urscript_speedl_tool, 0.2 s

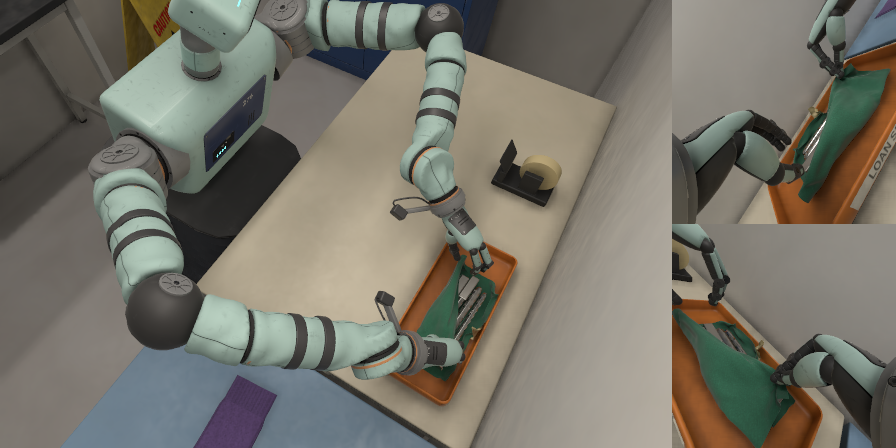R 179 823 255, 20 93 31, 97 -14 -20, 0, tips 9 41 104, 17 37 104, 1 43 108. L 235 801 408, 19 97 -16, -62 25 74, 30, tips 13 -18 104, 18 -60 105, 3 -61 105. Base. Camera 883, -1 85 52, 100 1 0

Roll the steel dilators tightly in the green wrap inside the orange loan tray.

speedl(in_tool([0.000, 0.000, 0.000, 0.00, 0.00, 0.00]), a=5) # right
rq_move(255) # right
set_thumb([0.000, 0.000, 0.000]) # right
set_index([0.000, 0.000, 0.000]) # right
set_middle([0.000, 0.000, 0.000]) # right
speedl(in_tool([-0.002, 0.004, 0.001, -0.05, -0.03, -0.20]), a=5) # left
rq_move(161) # left
set_thumb([0.000, 0.000, 0.000]) # left
set_index([0.000, 0.000, 0.000]) # left
set_middle([0.000, 0.000, 0.000]) # left
set_base([0.000, 0.000, 0.00])
